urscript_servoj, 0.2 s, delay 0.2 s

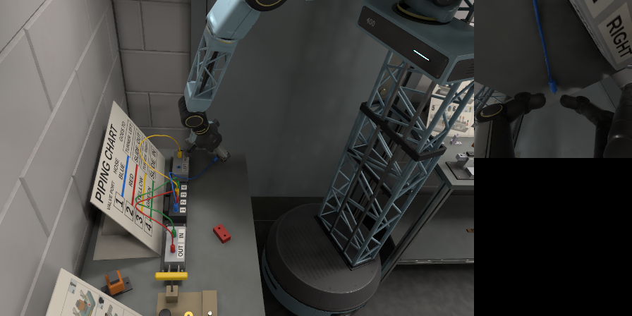R joints 2 85 -15 84 5 33 55, 574 -196 37, -39 -17 -90, 40 -91 0, 23, tips 0 -24 158, 30 125 157, 0 22 160, -30 124 157. Torso joints 956. Camera 958 721 955, -34 -65 -68, -92 38 9
servoj([0.0323, 1.4856, -0.2625, 1.4722, 0.0903, 0.5792, 0.9617])
rq_move(216)
set_thumb([0.000, -0.024, 0.158])
set_index([0.030, 0.125, 0.157])
set_middle([0.000, 0.022, 0.160])
set_ring([-0.030, 0.124, 0.157])
set_torso([0.956])

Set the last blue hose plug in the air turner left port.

servoj([0.0374, 1.5359, -0.2601, 1.4232, 0.1006, 0.5744, 0.9741])
rq_move(215)
set_thumb([0.000, -0.025, 0.158])
set_index([0.030, 0.124, 0.157])
